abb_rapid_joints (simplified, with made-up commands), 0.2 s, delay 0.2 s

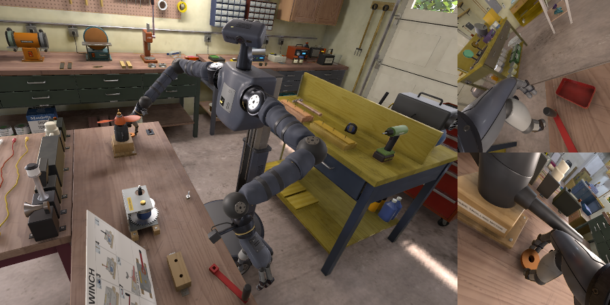R joints 76 70 -115 91 -137 25 -120, 530 -436 18, 0 0 -100, 100 -4 0, 41, tips 15 18 124, 24 74 126, 6 75 126, -10 41 58, -21 40 53. L joints 24 88 -42 83 55 -85 113, 361 708 137, 0 0 -100, 37 -93 0, 58, tips 15 -10 125, 24 -83 126, 7 -83 126, -10 -40 66, -21 -39 59. Torso joints 760. Base. Camera 678 1021 821, -43 -73 -54, -89 45 11
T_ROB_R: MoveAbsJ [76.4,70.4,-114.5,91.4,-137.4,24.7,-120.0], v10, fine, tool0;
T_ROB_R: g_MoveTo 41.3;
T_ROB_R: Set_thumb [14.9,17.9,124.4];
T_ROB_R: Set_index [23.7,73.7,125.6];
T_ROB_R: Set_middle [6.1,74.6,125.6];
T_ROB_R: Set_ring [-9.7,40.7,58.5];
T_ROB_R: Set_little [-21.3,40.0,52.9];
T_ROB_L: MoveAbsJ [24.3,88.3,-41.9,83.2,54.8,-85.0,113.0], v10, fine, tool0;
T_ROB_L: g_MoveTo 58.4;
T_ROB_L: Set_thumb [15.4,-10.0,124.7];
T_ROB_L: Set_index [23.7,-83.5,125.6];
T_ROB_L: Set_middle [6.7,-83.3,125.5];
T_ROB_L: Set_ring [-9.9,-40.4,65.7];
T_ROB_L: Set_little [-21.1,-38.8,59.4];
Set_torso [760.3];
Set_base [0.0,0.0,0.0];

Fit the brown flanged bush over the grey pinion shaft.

T_ROB_R: MoveAbsJ [82.5,80.0,-113.2,103.5,-132.5,31.8,-127.3], v300, fine, tool0;
T_ROB_R: g_MoveTo 26.5;
T_ROB_R: Set_thumb [15.8,29.8,122.4];
T_ROB_R: Set_index [22.9,66.8,124.5];
T_ROB_R: Set_middle [6.1,69.8,124.3];
T_ROB_R: Set_ring [-9.7,42.0,56.1];
T_ROB_R: Set_little [-21.0,40.5,52.0];
T_ROB_L: MoveAbsJ [24.3,88.1,-41.9,83.0,54.7,-85.0,112.9], v10, fine, tool0;
T_ROB_L: g_MoveTo 58.8;
T_ROB_L: Set_thumb [15.5,-9.5,124.7];
T_ROB_L: Set_index [23.7,-83.7,125.6];
T_ROB_L: Set_middle [6.6,-83.9,125.8];
T_ROB_L: Set_ring [-9.9,-41.1,65.4];
T_ROB_L: Set_little [-20.8,-38.8,59.4];
